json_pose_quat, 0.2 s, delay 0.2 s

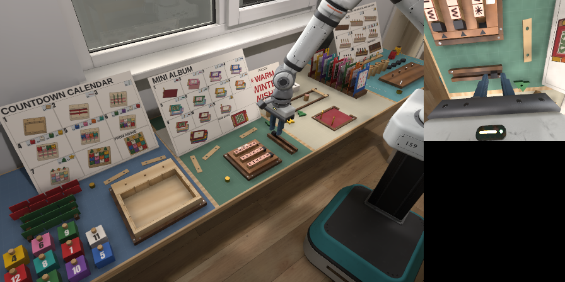R 294 -442 780, 0 0 -100, -18 -98 0, 27. Base. Camera 1018 -24 1416, -51 -56 -65, -72 69 -3
{"arm": {"position": [0.294, -0.442, 0.780], "rotation": [0.001, 0.996, -0.090, 0.001], "gripper": 0.027}, "base": [0.000, 0.000, 0.000]}

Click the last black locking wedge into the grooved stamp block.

{"arm": {"position": [0.294, -0.442, 0.774]}}
